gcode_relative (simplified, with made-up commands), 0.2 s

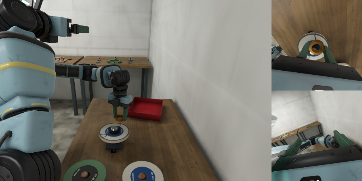R 318 28 553, 27 96 -7, 96 -27 -8, 110. L 479 171 132, 0 -1 -100, 86 -51 0, 46. Camera 499 -568 572, 7 93 -37, 100 -6 3

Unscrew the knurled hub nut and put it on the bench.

T2 G91 G1 X24.4 Y29.8 Z1.5 A0.3 B-0.2 C-18.2 S35.1
